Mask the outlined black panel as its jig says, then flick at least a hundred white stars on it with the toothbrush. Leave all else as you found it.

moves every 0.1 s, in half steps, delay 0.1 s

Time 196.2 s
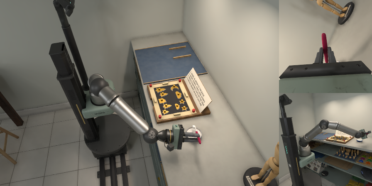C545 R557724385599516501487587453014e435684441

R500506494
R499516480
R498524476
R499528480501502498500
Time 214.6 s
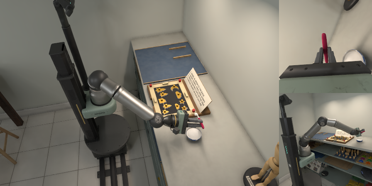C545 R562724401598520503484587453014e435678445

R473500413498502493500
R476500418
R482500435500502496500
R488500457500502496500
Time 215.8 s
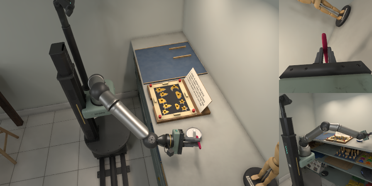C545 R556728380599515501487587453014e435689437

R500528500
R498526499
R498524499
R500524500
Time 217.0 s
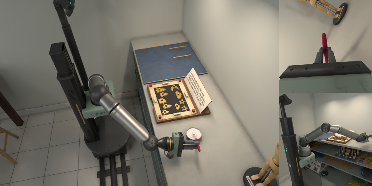C545 R556732380599515501487587453014e435691436

R500486500
R500486500
R501488498
R500488500
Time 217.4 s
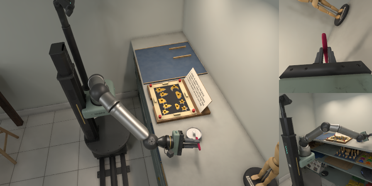C545 R556730380599515501487587453014e435690437

R500488500
R500490500
R500494500
R501492503
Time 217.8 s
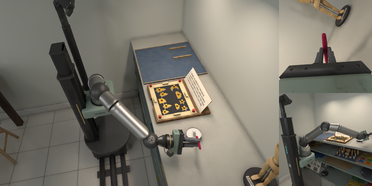C545 R556727380599515501487587453014e435689437

R511486515499496502500
R524482533499492504500
R542488559500486506500
R554496576501482509500
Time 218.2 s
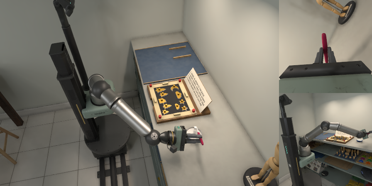C545 R561724388598518507488587452014e439687440

R561502587500480511500
R556506588498480510500
R540522580500486506500
R519534567500492504500
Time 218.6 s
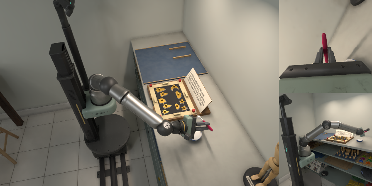C545 R573726407595525520489586450014e447686445

R502528550
R497516535500498500500
R495508518
hold
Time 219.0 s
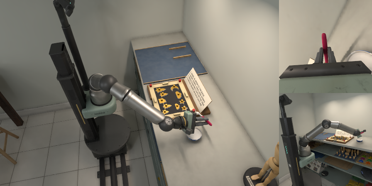C545 R574731415594525522489586450014e446684446

hold
hold
hold
hold
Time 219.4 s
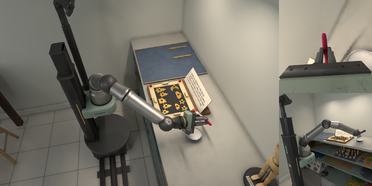C545 R574731415594525522489586450014e446684446

hold
hold
hold
R497500520
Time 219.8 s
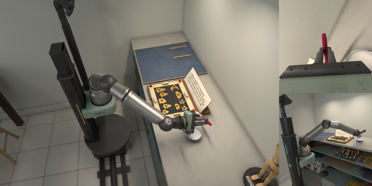C545 R574731415594525522489586450014e446684446

R493500540
R490498548
R491500541
R503500527499498502500
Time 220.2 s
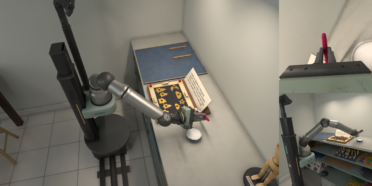C545 R572731423594525522489586450014e443681448

R516498508
R517500483
R511500459
R508500452
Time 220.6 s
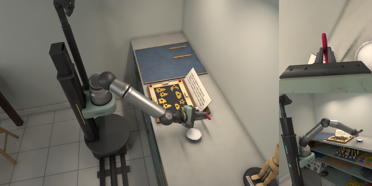C545 R575731422594526522489585449014e445681448

R506500455
R495500473
R484500496
R483498521
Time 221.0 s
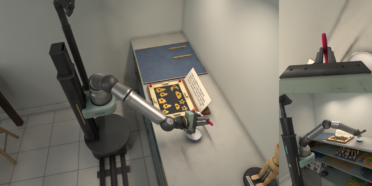C545 R575731415594526523489585449014e447685446

R488500536
R491500546
R492500544
R502500529
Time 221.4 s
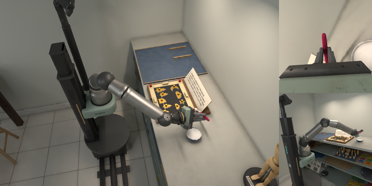C545 R572731424594526522489585449014e442679448

R514500508
R517502483
R513500460
R508500450
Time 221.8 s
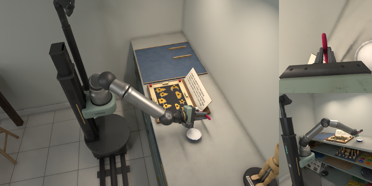C545 R575731422594526522489585449014e445681448

R506500455
R495500473
R486500497
R483498521
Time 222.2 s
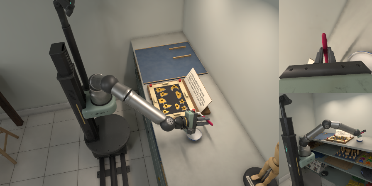C545 R574731415594526522489585449014e446684446

R488500538
R491500546
R492500544
R503500527
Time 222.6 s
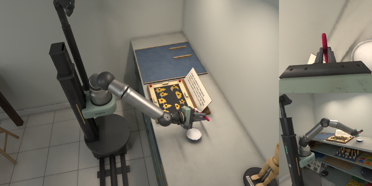C545 R572731423594525522489585449014e443680448

R514500508
R517500483
R513498460
R508500452
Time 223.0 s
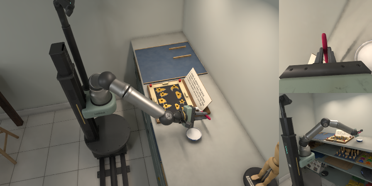C545 R575731421594526522489585449014e446682448

R506502455
R495500473
R486500497
R484498520
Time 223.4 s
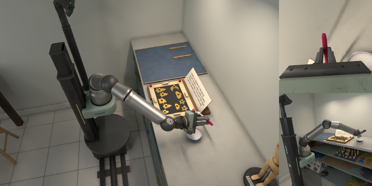C545 R575731415594526523489585449014e447685446

R488500536
R490500548
R492498544
R498494527
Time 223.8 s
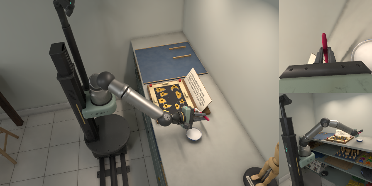C545 R572731423594526522489585449014e443680448

R505486510
R507478503
R506472500
R503480499
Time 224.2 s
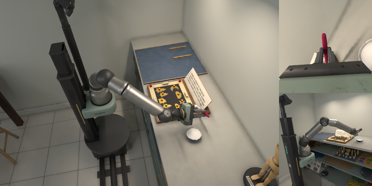C545 R573727426594526522489585449014e443678450

hold
R500500500
hold
R500498500
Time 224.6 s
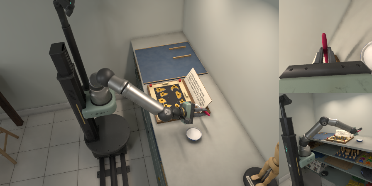C545 R573725426594526522489585449014e443677451

R499490502497496501500
R498482506492492505500
R494484511485486511500
R491488512480480514500
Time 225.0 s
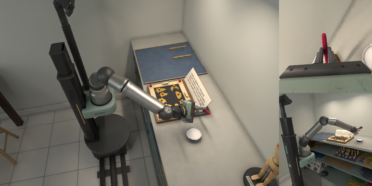C545 R573723427592530525489583445014e444676452

R489492513478476517500
R487494517478476517500
R486494520477476517500
R482498519477476517500
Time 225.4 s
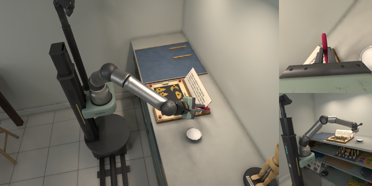C545 R570721430582546535490571430014e448674457

R481500523477476517500
R480502524477476517500
R480504524478476517500
R481506523478476517500
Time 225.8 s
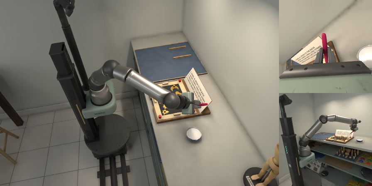C545 R566721435568562539496556417014e451672462

R481506521477476517500
R482508519477476517500
R484510515478476517500
R484512513477476517500
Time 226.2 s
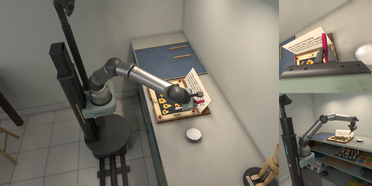C545 R561723440549579537508539408014e456672466

R485514511477476517500
R486516510477476517500
R486520508478476517500
R488520508478476517500
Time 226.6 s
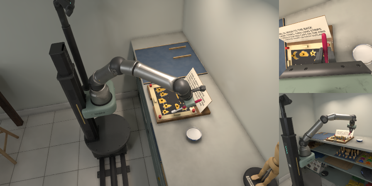C545 R558727442532590530521524405014e461674470

R490522505477476517500
R490522503477476517500
R490524503477478517500
R491526501477478517500
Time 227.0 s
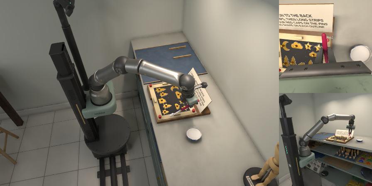C545 R555732443515597517536510407014e466675474

R492526499478476517500
R495528496479478516500
R497522497482482513500
R496516499488486508500
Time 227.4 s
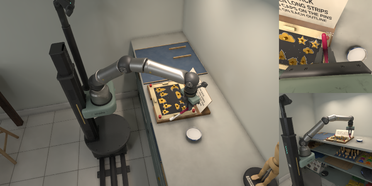C545 R554737442502600503551502414014e470678478

R498510499494494504500
hold
hold
R493500491498492499500
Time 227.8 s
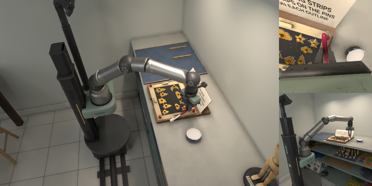C545 R554739442500600500553500415014e471678478

R484500479497484501500
R477498470497476501500
R472500461497470503500
R469498458495468502500
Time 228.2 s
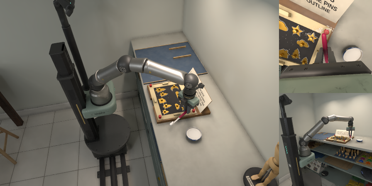C545 R549739436499600498567499426014e468676476

R471500457495466502500
R469500458496466500500
R470500456496466500500
R470498456495466502500
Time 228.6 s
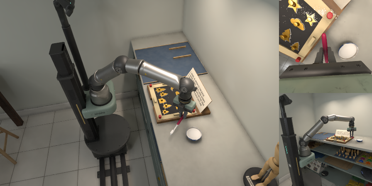C545 R542738426499600494584497446014e463674473

R471500459495466502500
R469502458495466502500
R471504459495466502500
R474508462497466503500
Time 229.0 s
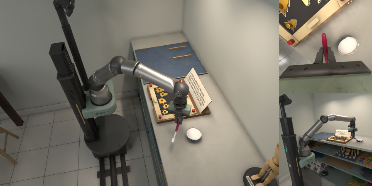C545 R536739418500600491595497467014e460673470

R475510465496468500500
R480516469496468500500
R482520474495466502500
R485526477495466502500
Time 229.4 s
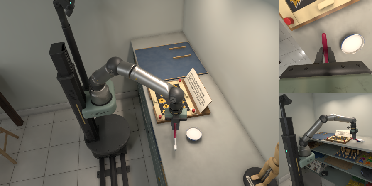C545 R531743410501599487600498496014e455672466

R487526482495466502500
R490528486497470501500
R495530492497476501500
R496534494
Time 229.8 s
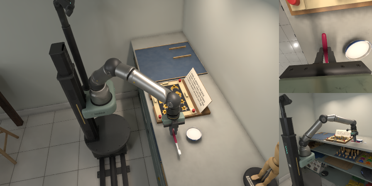C545 R529748407503599485598500517014e453672465

R497534497500496500500
R499522497
hold
hold
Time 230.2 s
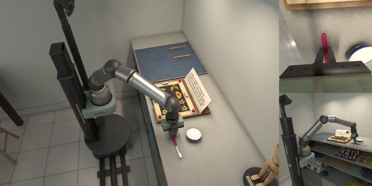C545 R528754406504599485598500521014e453673463

hold
R500500500500500500540
R500500500500500500540
R500500500500500500532
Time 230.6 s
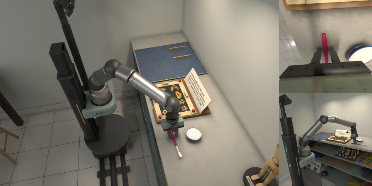C545 R528754406504599485598500521044e453673463

hold
hold
hold
R500496500
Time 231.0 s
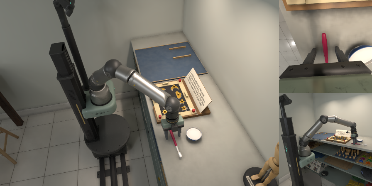C545 R528754406504599485598500521060e453673463

R500480500
R500458500
R500434500
R500418500
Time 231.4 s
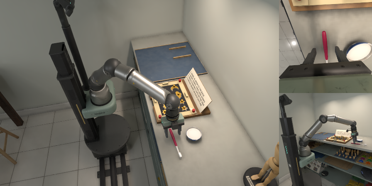C545 R528745406504599485598500521060e452671465

R500414500
R500416500
R500432500
R500454500
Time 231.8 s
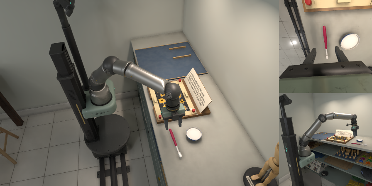C545 R528728406504599484598500521060e451669466

R500476500
hold
hold
hold
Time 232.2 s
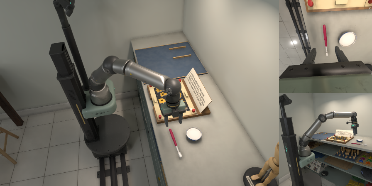C545 R528724406504599485598500521060e452669467

hold
hold
hold
hold
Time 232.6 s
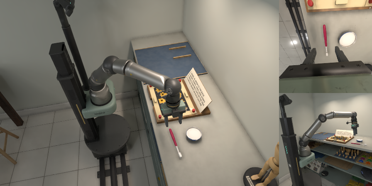C545 R528724406504599485598500521060e452669467

hold
hold
hold
hold
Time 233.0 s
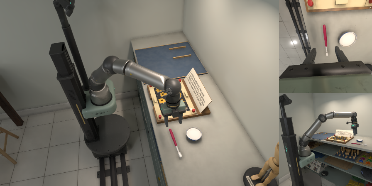C545 R528724406504599485598500521060e452669467

hold
hold
hold
hold
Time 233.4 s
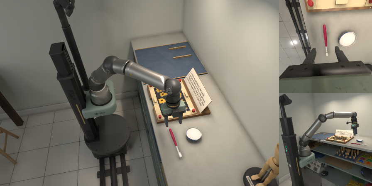C545 R528724406504599485598500521060e452669467

hold
